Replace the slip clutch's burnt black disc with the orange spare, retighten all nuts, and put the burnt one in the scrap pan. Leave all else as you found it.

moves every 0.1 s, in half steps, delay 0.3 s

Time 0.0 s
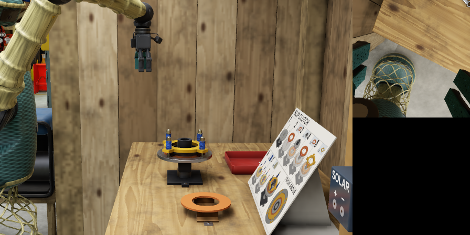C511 R468544718500600500520500402112e409469615

hold
B503500495
B511500482
B522499465
R505502496 B531499450
B537498440
R499500498 B540498434
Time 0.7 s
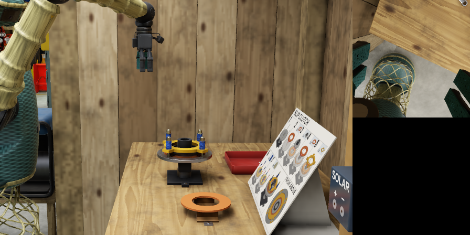C511 R471543714500600500517500401112e409469613

B541498435
B538498440
B530498451
B521499467
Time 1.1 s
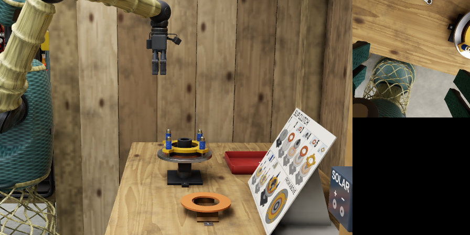C511 R487543685500600500499500400112e408469599

R495496504 B510500486
R499498508
hold
hold
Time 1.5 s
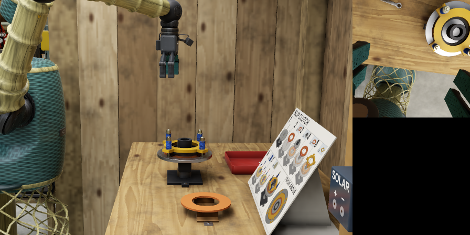C511 R496544664500600501486501401112e405470587

hold
hold
hold
hold
